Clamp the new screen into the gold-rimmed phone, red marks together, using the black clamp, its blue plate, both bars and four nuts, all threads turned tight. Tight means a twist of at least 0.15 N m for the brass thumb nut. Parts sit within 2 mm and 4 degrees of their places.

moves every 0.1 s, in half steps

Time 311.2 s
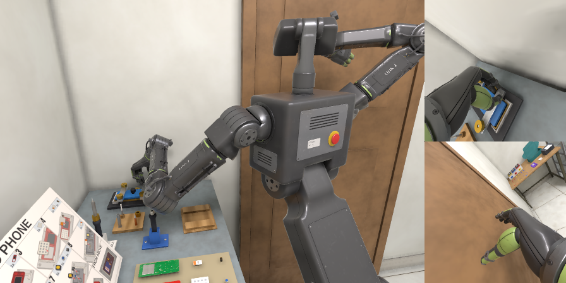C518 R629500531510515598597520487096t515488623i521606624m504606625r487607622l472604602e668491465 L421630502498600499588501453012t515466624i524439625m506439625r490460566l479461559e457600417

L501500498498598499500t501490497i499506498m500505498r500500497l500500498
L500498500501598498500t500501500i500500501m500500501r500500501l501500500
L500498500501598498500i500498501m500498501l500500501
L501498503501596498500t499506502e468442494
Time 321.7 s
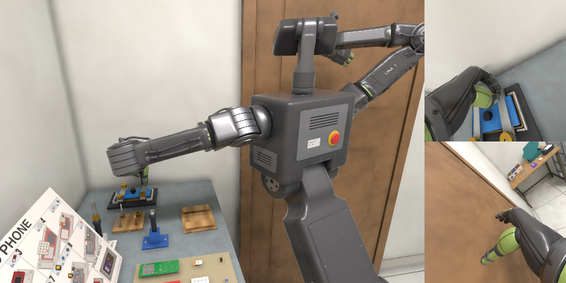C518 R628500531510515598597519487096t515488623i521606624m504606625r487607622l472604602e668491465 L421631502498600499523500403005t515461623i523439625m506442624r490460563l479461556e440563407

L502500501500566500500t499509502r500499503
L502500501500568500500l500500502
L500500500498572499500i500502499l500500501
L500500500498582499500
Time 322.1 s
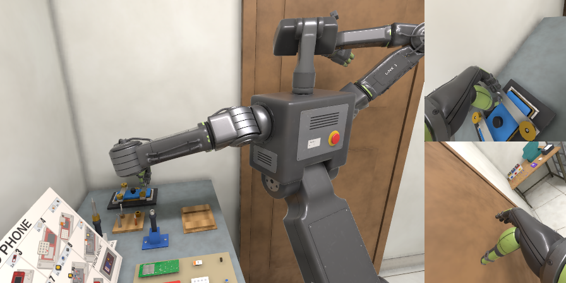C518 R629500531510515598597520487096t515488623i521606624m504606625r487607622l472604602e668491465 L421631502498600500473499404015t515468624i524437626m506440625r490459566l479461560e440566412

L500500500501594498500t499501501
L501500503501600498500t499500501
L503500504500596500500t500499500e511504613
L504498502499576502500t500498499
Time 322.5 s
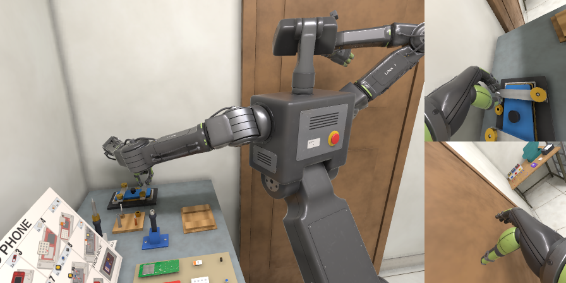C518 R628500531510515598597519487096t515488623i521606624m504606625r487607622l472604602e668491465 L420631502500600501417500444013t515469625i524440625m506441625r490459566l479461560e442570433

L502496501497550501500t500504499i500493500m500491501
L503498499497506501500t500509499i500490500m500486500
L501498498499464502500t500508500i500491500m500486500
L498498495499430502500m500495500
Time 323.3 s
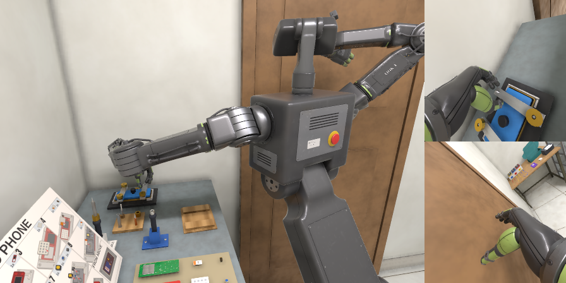C518 R628499530510515598597519487096t515488623i521606624m504606625r487607622l472604602e668491465 L420631501498600499464499407032t515477624i524430625m506429625r490459566l479461560e440567415

L504496502502428501500
L504498502502432501500t502500500
L506498501500434500500
L509498500501436498500t508500500e503504488
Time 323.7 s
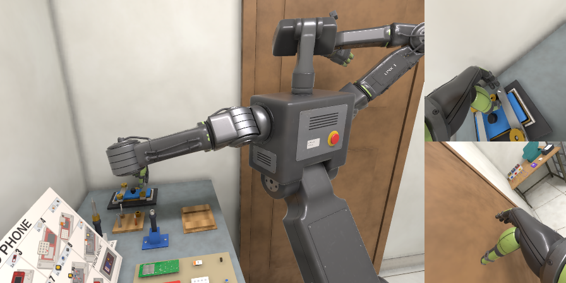C518 R628499531510515598597519487096t515488623i521606624m504606625r487607622l472604602e668491466 L420631501498600499515499401031t507476624i524430625m506429625r490459566l479461560e440563407

L510498502500436500500t511501501e507520490
L514498504500428500500t514502501e510542502
L514498504502418501500t513500501i500502500m500502500e512554517
L502500501501408503500t501497500m500501500
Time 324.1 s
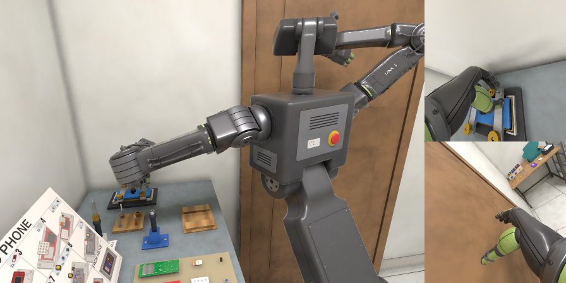C518 R629500531510515598597520487096t515488623i521606624m504606625r487607622l472604602e668491466 L421631502499600499562500422031t519476624i524430625m506430625r490459566l479461560e442570407

L497500501499402502500t498491498i499504499m500504499r500500498l500500498
L497500501499414502500t498485496i499507498m500507498r500500497
L499498502499434502500t498502500i500499500m500500501r500500501l500500501
L500498500499462502500t498508502
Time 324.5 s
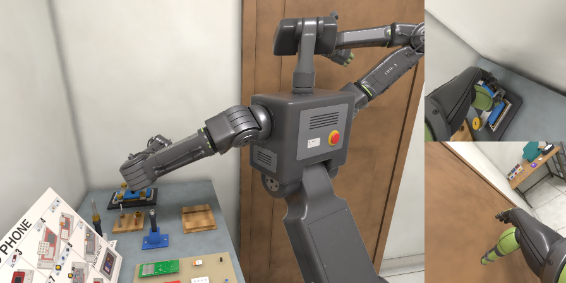C518 R628500531510515598597519487096t515488623i521606624m504606625r487607622l472604602e668490466 L421631502499600500596501472016t516466622i523435624m506435624r490459564l479461558e444579418

L503498499500484500500m500497501l500500501
Li500499501
hold
hold
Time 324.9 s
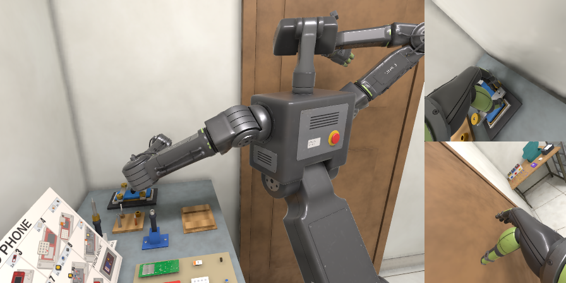C518 R628500531510515598597519487096t515488623i521606624m504606625r487607622l472604602e668490466 L421631502499600500598501479028t515475624i524431626m506432625r490459566l478461560e445580420

hold
L500484500
L500472500500502500500t500502500i500498500m500498500
L491470500500510500500
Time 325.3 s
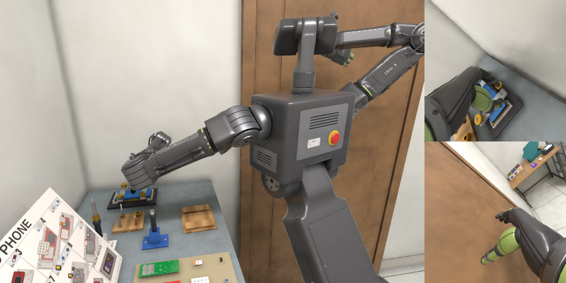C518 R628500531510515598597519487096t515488623i521606624m504606625r487607622l472604602e668490466 L421628502499600500597501477030t515476624i524430626m506431625r490459566l478461560e444579419

L482480500500518500500m500498500
L473490501500530500500
L468496498500540500500
L470500499500538500500
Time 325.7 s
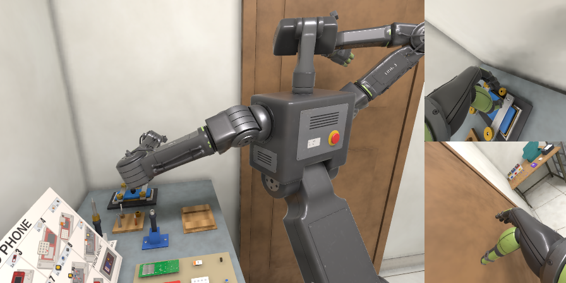C518 R628500531510515598597519487096t515488623i521606624m504606625r487607622l472604602e668490466 L414626502499600499589501455032t515477624i524429626m506430625r490459566l478461560e443575415

L474500499500530500500
L480500500500518500500
L487500500500510500500
L493498501
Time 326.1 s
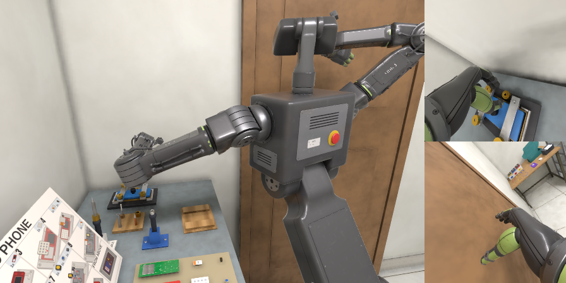C518 R628500531510515598597519487096t515488623i521606624m504606625r487607622l472604602e668490466 L410626502499600499583501444032t515477624i524429626m506430625r490459566l478461560e442573412

hold
hold
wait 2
R502502501
R502508501e498510499 Le496500498
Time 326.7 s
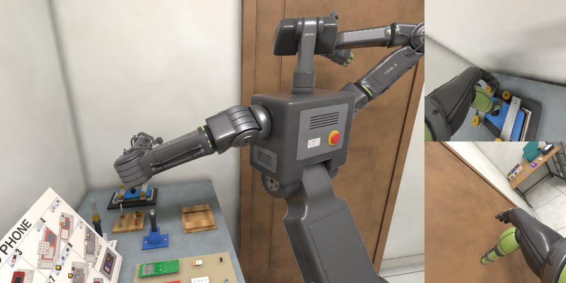C518 R628500531510515598597519487096t515488623i521606624m504606625r487607622l472604602e668490466 L410626502499600499583501444032t515477624i524429626m506430625r490459566l478461560e442573412

R502516501e498520499 L502496501e496506498
R502524501e500528500 Le496516498
R503528499e500532500 Le496520498
R503534499e500536500 Le496524498
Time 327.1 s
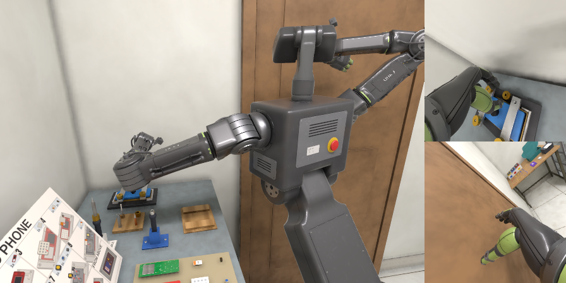C518 R628506531510515598597519487096t515488623i521606624m504606625r487607622l472604602e668496466 L410626502499600499583501444032t515477624i524429626m506430625r490459566l478461560e441576412

R502536501e500538500 Le496526498
R502536501e500536500 L500498500e496526498
R502532501e500534500 Le498524499
R502528501e500528500 Le497520501
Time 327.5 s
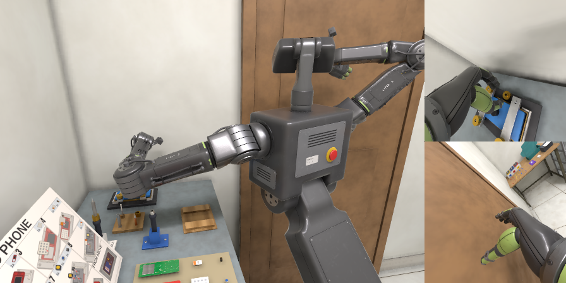C518 R628513530510515598597519487096t515488623i521606624m504606625r487607622l472604602e668504465 L410626502499600499583501444032t515477624i524429626m506430625r490459566l478461560e441582412

R501520503e500522500 L502500501e497516501
R501512503e500514500 Le500510500
hold
hold
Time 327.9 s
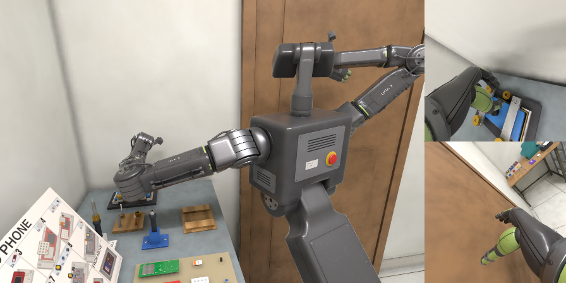C518 R628516531510515598597520487096t515488623i521606624m504606625r487607622l472604602e668507465 L410626502499600499583501444032t515477624i524429626m506430625r490459566l478461560e440584412

hold
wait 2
Lt500505501i499493501m499506497
Lt500517502i497481502m499520483
Lt500528500i496471499m499525466
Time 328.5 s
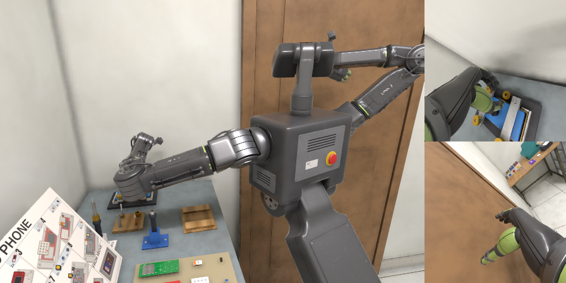C518 R628516531510515598597519487096t515488623i521606624m504606625r487607622l472604602e668507466 L410626502499600499583501444039t515483626i522420627m506439619r490459566l478461560e440584412

Lt501528498i495474497m500518457
Lt500519497i494485496m501507473
Li496494498m501500486
Lt500503499
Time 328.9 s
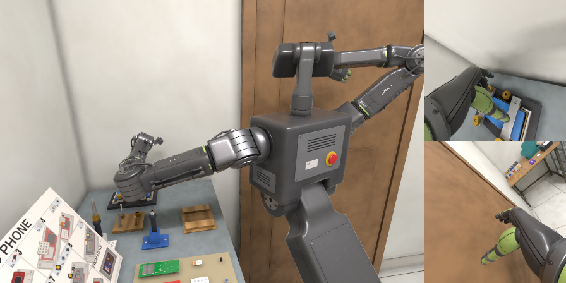C518 R628516531510515598597519487096t515488623i521606624m504606625r487607622l472604602e668507466 L410626502499600499583501444071t515511623i516395624m506457577r490459566l478461560e440584412

Lm500500497
Lt500498501i500501501m500500499
L501498503500508500500t500483502i500512502
L501498503500518500500t500487502i500511502
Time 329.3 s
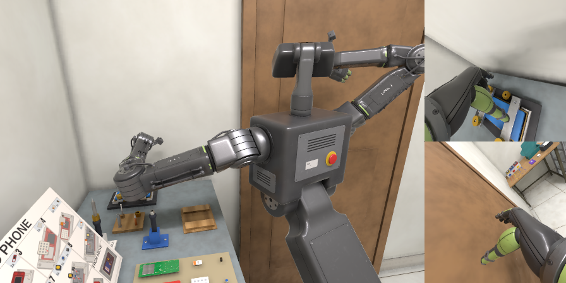C518 R628516531510515598597520487096t515488623i521606624m504606625r487607622l472604602e668507466 L410626502499600499582501442065t515508624i515399625m506456575r490459566l478461560e440584412

L501498503500532500500t500489500i499510500
L501500503500544500500
L501500503500552500500i500502498
L501498503500556500500t500496498i500507499
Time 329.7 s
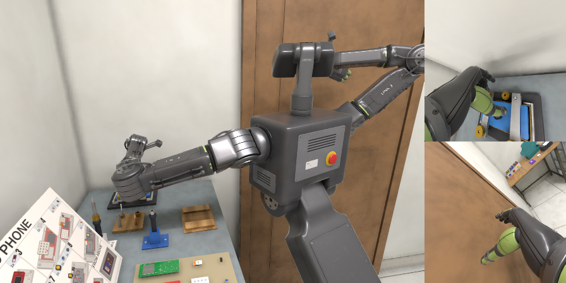C518 R628516531510515598597520487096t515488623i521606624m504606625r487607622l472604602e668507466 L411627502498600499560500420048t515496625i515410626m506456575r490459566l478461560e440582408

L501498503500556500500t500490500i500511500
L501498503500556500500t500488500i500511500
L501498503500556500500t500494500i500504500m500500499
L503498504500558500500t500497500i500503500
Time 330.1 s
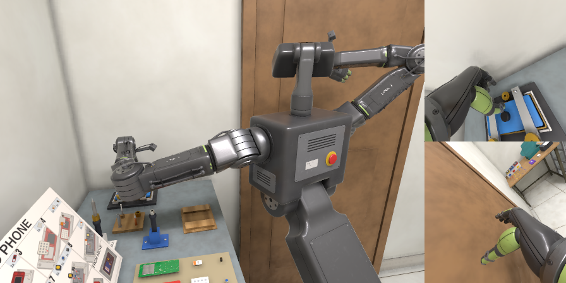C518 R628516530510515598597519487096t515488623i521606624m504606625r487607622l472604602e668507465 L410626502498600500523500403031t515485624i515422626m506456574r490459566l478461560e440582408

L503500504500558500500t500498500
L501500503500556500500t501495500i501508499r500500499
L503500504500556500500t500501500i500501500m500500501r500501500
L503498504500558500500t499500500
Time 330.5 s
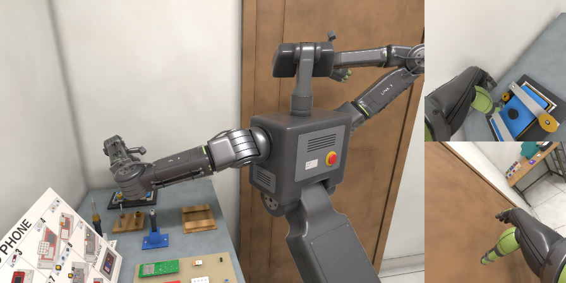C518 R628516530510515598597519487096t515488623i521606624m504606625r487607622l472604602e668507466 L411627503499600501481500402026t515483624i515426625m506457574r490460566l478461559e440584415

L503498504500558500500t500501500
R504500502 L501498503499556502500i500499500
L501500503499554502500
L503498504500552500500
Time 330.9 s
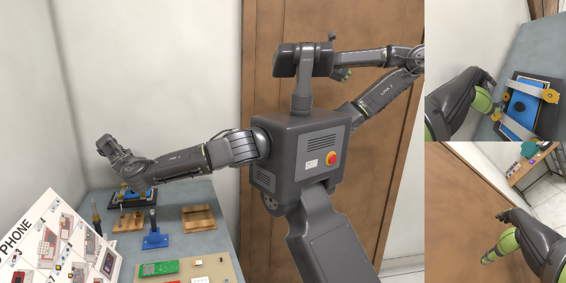C518 R628516531510515598597519487096t515488623i521606624m504606625r487607622l472604602e668507465 L410627503499600501443500418028t515484624i515424626m506456575r490460566l478461559e441585428

L503498504500546500500
L503498504499536502500
L501498503499526502500
L502498501500516500500
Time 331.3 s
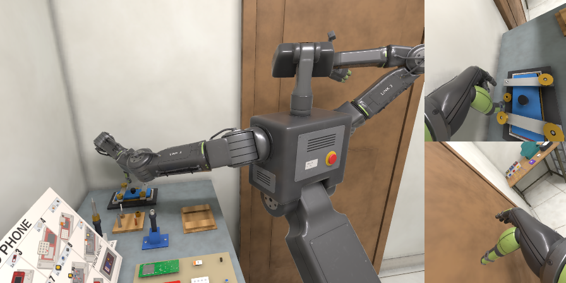C518 R628516531510515598597519487096t515488623i521606624m504606625r487607622l472604602e668507466 L411627504499600501422500437029t515484624i515424625m506456575r490460566l478461559e442582440

L502498501500508500500
hold
hold
hold
hold
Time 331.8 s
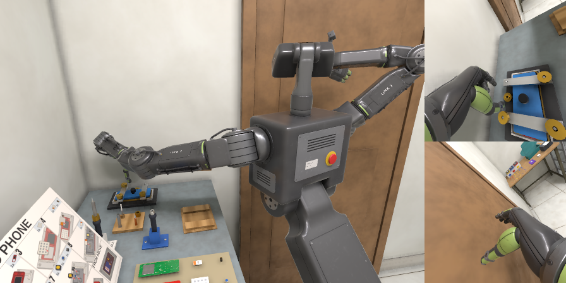C518 R628516531510515598597519487096t515488623i521606624m504606625r487607622l472604602e668507465 L411627504499600502420500440029t515484624i515424625m506456575r490460566l478461559e442582441

L504508502t500501500i500498500
L507520503497500501500
L505528503
L504528502
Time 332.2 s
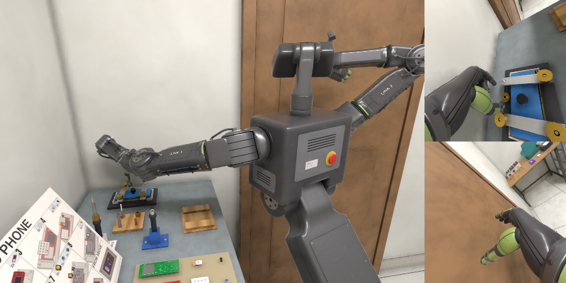C518 R628516531510515598597519487096t515488623i521606624m504606625r487607622l472604602e668507465 L411632505499600500420499440030t515484624i515422625m506456575r490460566l478461559e443583442

L502524501
L500518500
hold
hold
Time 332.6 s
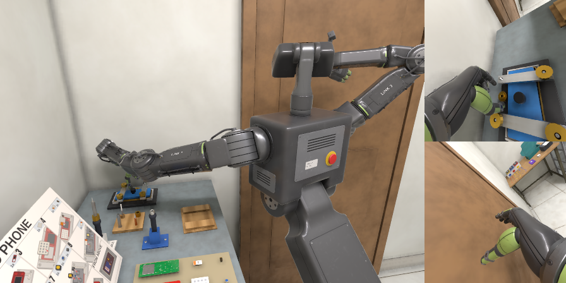C518 R628516531510515598597519487096t515488623i521606624m504606625r487607622l472604602e668507465 L411635505499600500420499440030t515484624i515422625m506456575r490460566l478461559e443585443

L503498499
hold
hold
hold
L502504501501498498500
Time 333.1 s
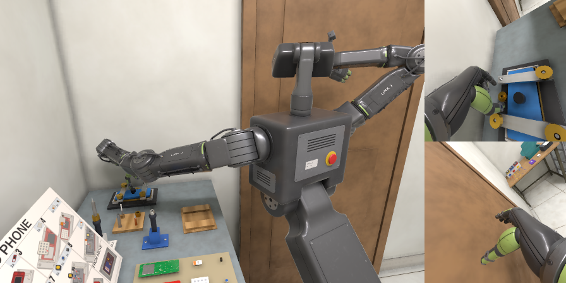C518 R628516531510515598597519487096t515488623i521606624m504606625r487607622l472604602e668507465 L411635504499600500420499440030t515484624i515422625m506456575r490460566l478461559e443585442

L502508501
L502510501
L502510501502500501500
L502510501
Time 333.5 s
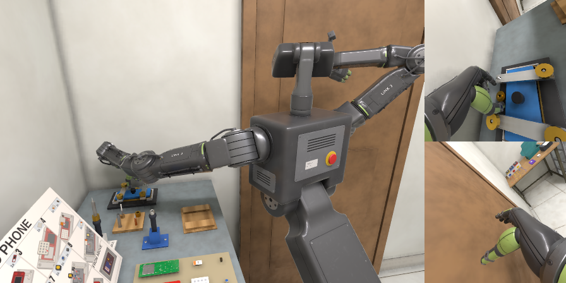C518 R628516531510515598597519487096t515488623i521606624m504606625r487607622l472604602e668507465 L412638505499600501420500440030t515484624i515422625m506456575r490460566l478461559e444586443

L500508500
hold
hold
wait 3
Lt500495500i500505500
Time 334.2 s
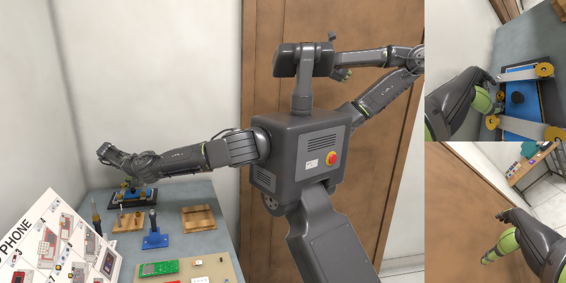C518 R629516531510515598597520487096t515488623i521606624m504606625r487607622l472604602e668507465 L412638505499600501420500440030t515484624i515422625m506456575r490460566l478461559e444586443

hold
Lt500498500i500502500
L502504501t500492499i500505499m500500498r500499499l501500499
Lt501487498i501511498m500500497r500500497l501500497
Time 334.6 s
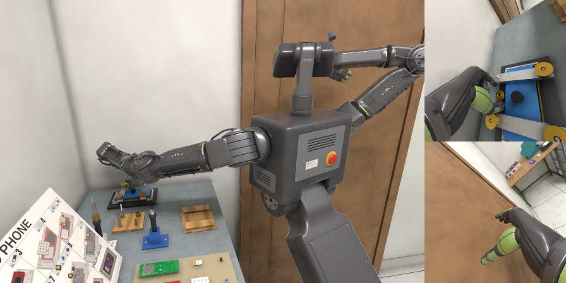C518 R629516531510515598597520487096t515488623i521606624m504606625r487607622l472604602e668507466 L411638504499600501420500439026t515483624i515426625m506456574r490460566l479461559e444586443

Lt501484497i501513497m500500497
Lt501486498i501511498m500500497r500500497l501500497
Lt499507502i499492502m500500502r500500502l500500502
Lt499510502i499489502m500500502r500500502
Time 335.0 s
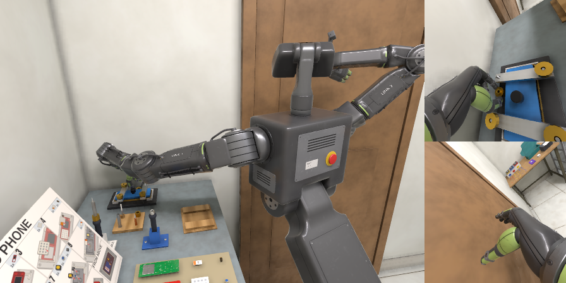C518 R629516531510515598597519487096t515488623i521606624m504606625r487607622l472604602e668507465 L411639505499600501420500440010t516472623i516436624m506457570r491460563l479461556e444586443

Lt499511502i499490502m500500502
Lt499510501i500497500m500500502r499500502l500500501
Lt499508501i500501500l500500501
Lt499507501
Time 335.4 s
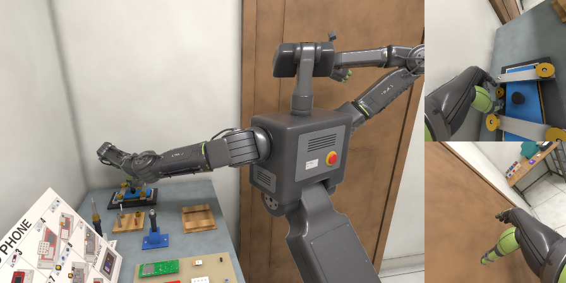C518 R629516531510515598597520487096t515488623i521606624m504606625r487607622l472604602e668507465 L412638505499600502420500440023t515480625i515426626m506457574r490460566l479461560e444586443

hold
hold
L499500497t499504500
L499496497
L502496496t500501500
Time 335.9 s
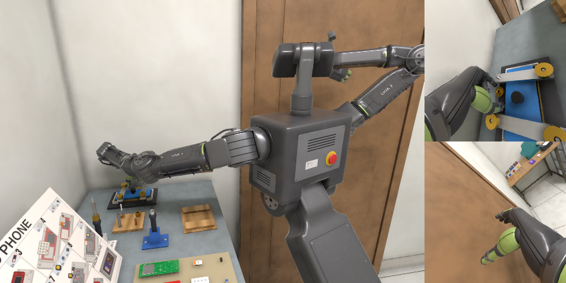C518 R628516531510515598597519487096t515488623i521606624m504606625r487607622l472604602e668507466 L411638505499600501420500440028t514484625i515427626m506457574r490460566l479461560e444586442

L507496494t501497500
Lt501495500
hold
hold
hold
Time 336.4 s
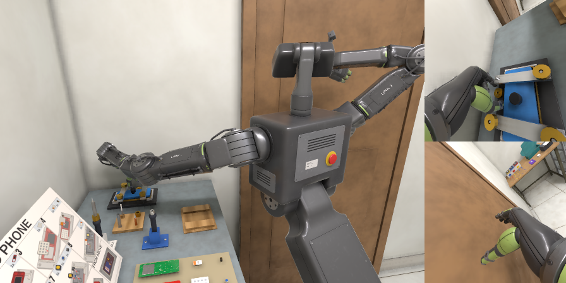C518 R628516531510515598597519487096t515488623i521606624m504606625r487607622l472604602e668507466 L412638504499600502420500440023t515480625i515427626m506457574r490460566l479461560e443587440

hold
L502500501499500502500
L502500501496500503500t500493500i500507500e496490498
Lt500494500e498492499
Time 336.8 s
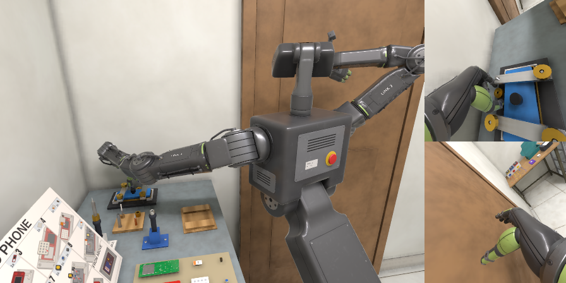C518 R628516531510515598597519487096t515488623i521606624m504606625r487607622l472604602e668507465 L412638504498600500420499440018t515476625i515430626m506457574r490460566l479461560e443586440

Lt500492498i500507498m500500499r500499499l500500499
Lt501487497i501511497m500500497r500500497l500500497
Lt500496500i500504500m500499500r500499500l501500500
Lt500498500i500502500m500500501
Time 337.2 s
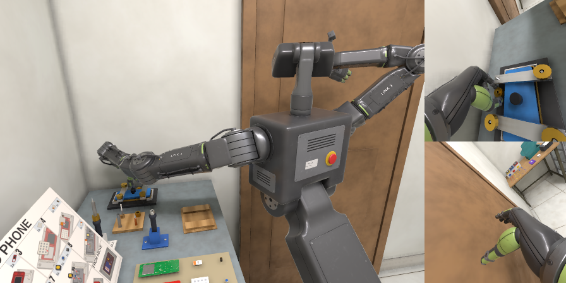C518 R628516531510515598597519487096t515488623i521606624m504606625r487607622l472604602e668507465 L412638504498600500420499440011t515472625i515434625m506456573r490460565l479461559e443586440

Lt500493498i501508498m500500499r500499499l500500499
Lt501487496i502513496m500500497r500500497l500500497
Lm500500497r500500497
Lt501487496i502513496m500500497r500500497l501499498
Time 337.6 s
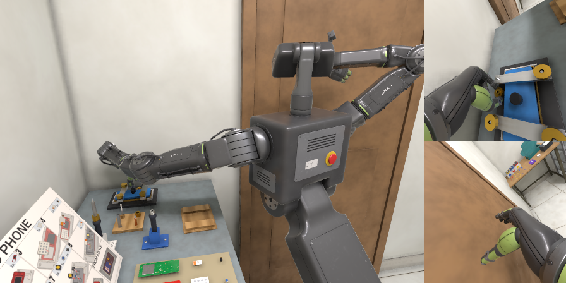C518 R628516531510515598597519487096t515488623i521606624m504606625r487607622l472604602e668507466 L412638504498600500420499440009t515470624i516436625m506456571r490460563l479461556e443586440

Lm500500497r500500497l501499498
Lm500500497l501499498
Lm500500497r500500497l500500498
hold
Lm500500497r500499497l500500498
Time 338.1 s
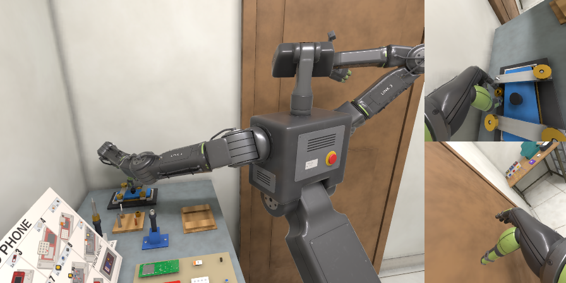C518 R628516531510515598597519487096t515488623i521606624m504606625r487607622l472604602e668507466 L412638504498600500420499440009t515470624i516436625m507456566r490460559l479460553e443586440

hold
L502492501
L501488503m500499498r500499499l500499499
L501484503
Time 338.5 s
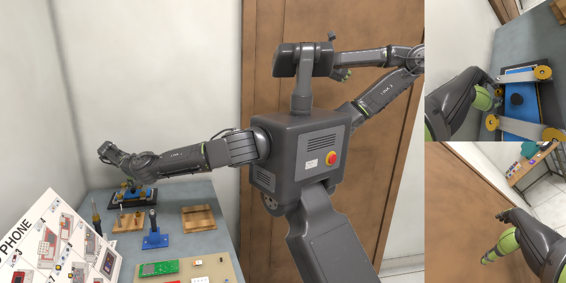C518 R628516531510515598597519487096t515488623i521606624m504606625r487607622l472604602e668507466 L412637504498600500420499440009t515470624i516436625m507456564r490458557l478459552e443586440

L501486503
L500490500r499499499
hold
hold
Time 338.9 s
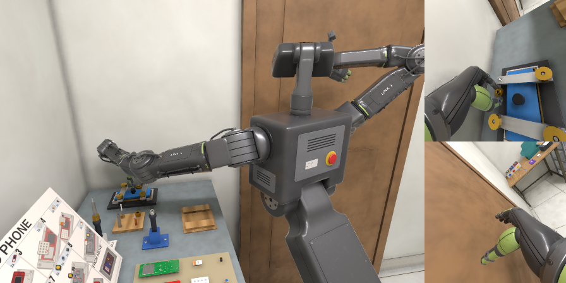C518 R628516531510515598597519487096t515488623i521606624m504606625r487607622l472604602e668507466 L412636504498600500420499440010t515470624i516436625m507455563r489457556l478459551e443585441

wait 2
R502494501 L502492501
R502482501e498482499 L502480501e499482497
R503466499e500466500 L502462501e499464497
R503452499e500456500 L500450500e499456497
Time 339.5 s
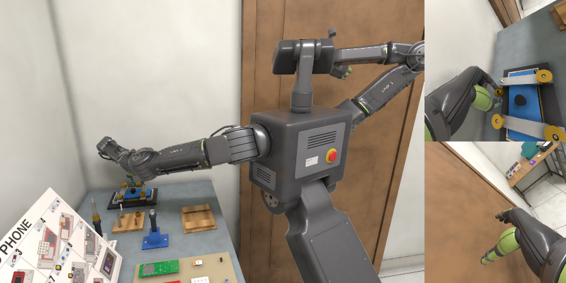C518 R628513531510515598597519487096t515488623i521606624m504606625r487607622l472604602e668503465 L412633504498600500420499440010t515470624i516436625m507455563r489457556l478459551e443581440

R502448501e499458497 L502446501e499456497
R502454501e498460499 L502452501e500460500
R503462499e500460500 L501460498e500462500
R503470499e502460501 L503468499e502464501
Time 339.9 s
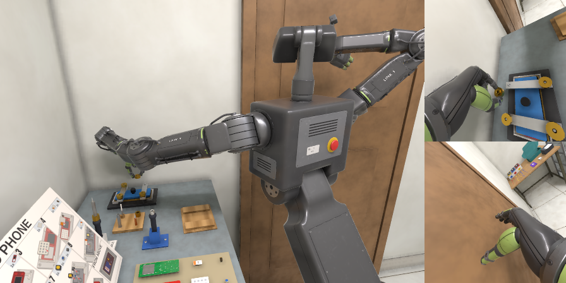C518 R628502531510515598597519487096t515488623i521606624m504606625r487607622l472604602e668494465 L412621504498600500420499440010t515470624i516436625m507455563r489457556l478459551e443572440

R503482499e501468503 L502480501e502472501
R504494502e501486503
hold
hold
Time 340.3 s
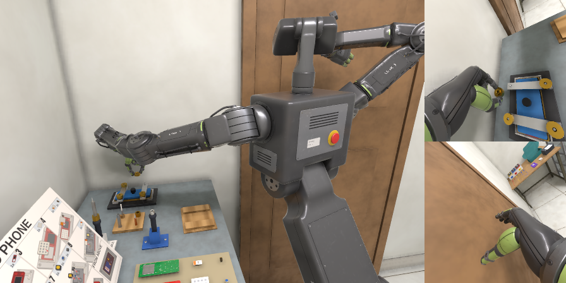C518 R628500531510515598597519487096t515488623i521606624m504606625r487607622l472604602e668490466 L412620504498600500420499440010t515470624i516436625m507455563r489457556l478459551e443568441

hold
R504498497 L521496499
L541498497499498502500
L567498494502490501500
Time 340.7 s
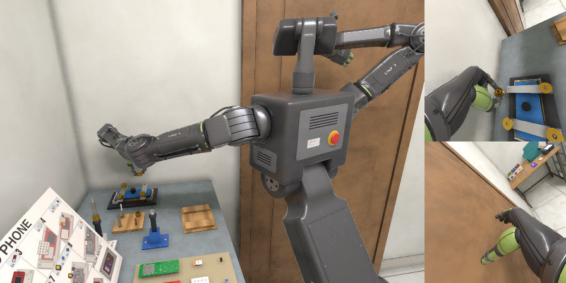C518 R628500531510515598597519487096t515488623i521606624m504606625r487607622l472604602e668491465 L416620504498600499421498439010t515470624i516436625m507455563r489457556l478459551e442570436

L587498494502484501500
L596502492500478500500
L600504494501476498500
L600508494504474497500
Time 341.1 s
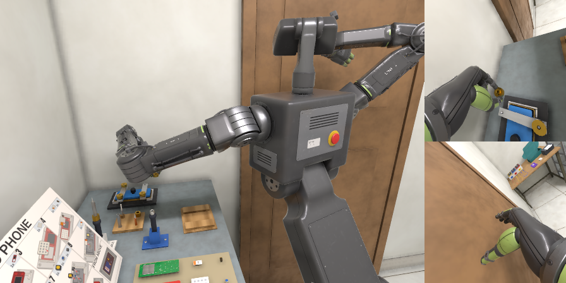C518 R628500531510515598597519487096t515488623i521606624m504606625r487607622l472604602e668490465 L436620503497600500431498428010t515470624i516436625m507455563r489457556l478459551e442574418

L597512495503472499500
L595518496501472498500
L592526497501474498500
L583538497501478498500
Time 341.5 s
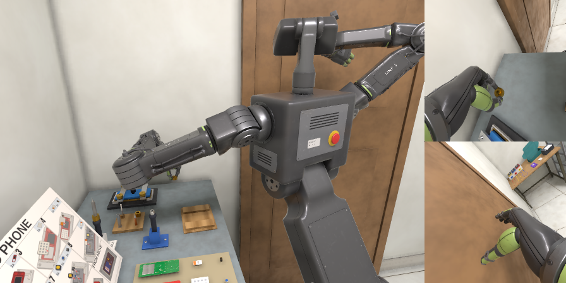C518 R629500531510515598597519487096t515488623i521606624m504606625r487607622l472604602e668490465 L456625502498600501447499415010t515470624i516436625m507455563r489457556l478459551e443573408

L570548497501482498500
L545548499501490498500
L522542499500496500500
L508530502500498500500
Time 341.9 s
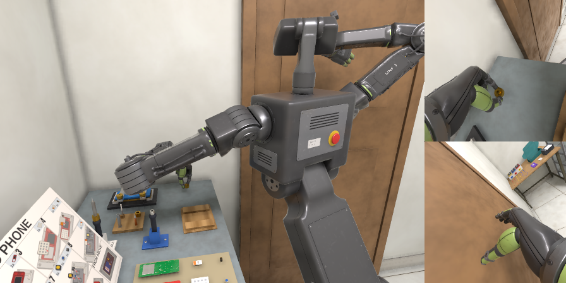C518 R629500531510515598597520487096t515488623i521606624m504606625r487607622l472604602e668490465 L467635501498600501454500411010t515470624i516436625m507455563r489457556l478459551e444577407

L502520501
L500510500
L500502500
Le496492500
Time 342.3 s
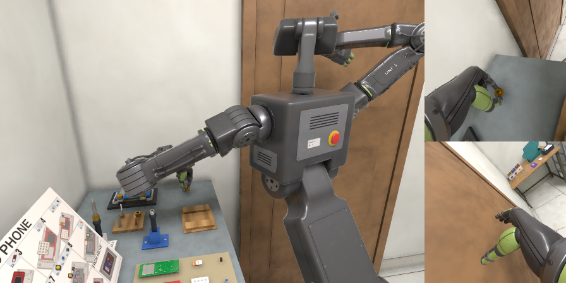C518 R629500531510515598597520487096t515488623i521606624m504606625r487607622l472604602e668490465 L467638501499600501454500411010t515470624i516436625m507455563r489457556l478459551e445578407

hold
hold
hold
L500506500
